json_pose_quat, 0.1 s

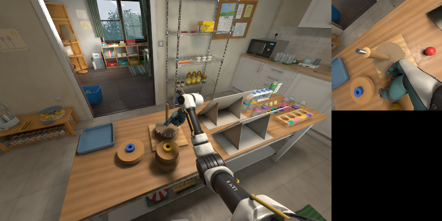R 587 -230 203, -2 84 -54, 53 -45 -72, 28, tips 15 17 124, 15 76 125, 6 43 74, -10 40 66, -22 39 60. Base. Head -20 36. Camera 82 -34 706, 75 -28 -60, -34 -94 0
{"arm": {"position": [0.587, -0.230, 0.203], "rotation": [0.463, -0.842, -0.247, -0.125], "gripper": 0.028, "thumb": [0.015, 0.017, 0.124], "index": [0.015, 0.076, 0.125], "middle": [0.006, 0.043, 0.074], "ring": [-0.010, 0.040, 0.066], "little": [-0.022, 0.039, 0.060]}, "base": [0.000, 0.000, 0.000], "head": [-0.350, 0.627]}

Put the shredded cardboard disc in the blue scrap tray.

{"arm": {"position": [0.587, -0.284, 0.194], "rotation": [0.509, -0.838, -0.126, -0.153], "gripper": 0.023, "thumb": [0.015, 0.022, 0.124], "index": [0.015, 0.071, 0.125], "middle": [0.007, 0.043, 0.074], "little": [-0.021, 0.039, 0.059]}}
